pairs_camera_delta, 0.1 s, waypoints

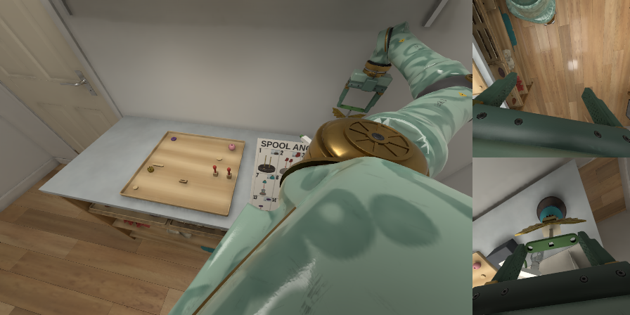R 457 -201 616, -1 67 74, 90 32 -29, 87. L -396 240 82, 0 67 74, -57 61 -55, 110. Base. Head -55 48. Camera 597, 0 -67 -74

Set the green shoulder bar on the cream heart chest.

R: position x=+0 y=+5 z=+6 grip=-7 | L: position x=+0 y=+0 z=+0 rotation rx=+0.1 ry=-0.1 rz=+0.0 | base forward=-1 left=+0 turn_left=+0.0 | head pan=+0.3 tilt=+0.0
